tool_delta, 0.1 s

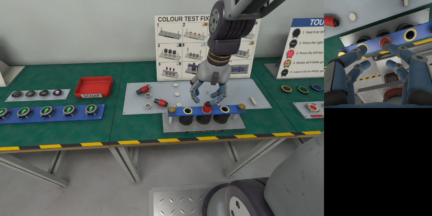R 155 380 359, 0 100 0, 98 0 -21, 40, tips 18 -28 147, 18 28 146, -18 25 146, -18 -25 146. Base. Head -4 51. Camera 546, 0 78 63, 100 0 0

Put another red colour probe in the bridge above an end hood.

R516465497500500463499t500501500i500500500m500502501r500498501 B500500500
